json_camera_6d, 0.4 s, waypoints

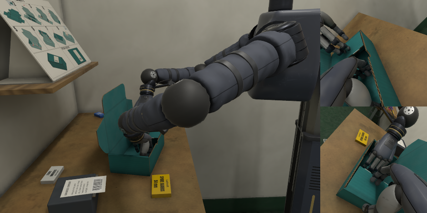R -50 89 1026, 4 95 30, -24 30 -92, 51, tips 15 13 124, 24 80 125, 6 79 125, -10 40 66, -22 39 59. L -53 199 910, 3 95 33, -18 33 -93, 71, tips 16 -2 124, 21 -87 125, 4 -89 125, -12 -90 122, -28 -92 108. Base. Camera 487, -4 -95 -31
{"right": {"position": [-0.050, 0.089, 1.026], "rotation": [0.971, 0.033, -0.237, -0.235, 0.298, -0.925], "gripper": 0.051, "thumb": [0.015, 0.013, 0.124], "index": [0.024, 0.080, 0.125], "middle": [0.006, 0.079, 0.125], "ring": [-0.010, 0.040, 0.066], "little": [-0.022, 0.039, 0.059]}, "left": {"position": [-0.053, 0.199, 0.910], "rotation": [0.983, 0.028, -0.179, -0.179, 0.326, -0.928], "gripper": 0.071, "thumb": [0.016, -0.002, 0.124], "index": [0.021, -0.087, 0.125], "middle": [0.004, -0.089, 0.125], "ring": [-0.012, -0.090, 0.122], "little": [-0.028, -0.092, 0.108]}, "base": [0.000, 0.000, 0.000]}

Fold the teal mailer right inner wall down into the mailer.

{"right": {"position": [-0.052, 0.124, 1.032], "rotation": [0.971, 0.036, -0.235, -0.234, 0.315, -0.920], "gripper": 0.053, "thumb": [0.015, 0.013, 0.124], "index": [0.024, 0.080, 0.125], "middle": [0.006, 0.081, 0.126], "ring": [-0.010, 0.040, 0.065], "little": [-0.021, 0.039, 0.059]}, "left": {"position": [-0.051, 0.214, 0.913], "rotation": [0.983, 0.023, -0.185, -0.181, 0.338, -0.923], "gripper": 0.069, "thumb": [0.015, -0.005, 0.124], "index": [0.021, -0.089, 0.125], "middle": [0.004, -0.090, 0.125], "ring": [-0.012, -0.091, 0.122], "little": [-0.028, -0.092, 0.108]}, "base": [0.000, 0.000, 0.000]}
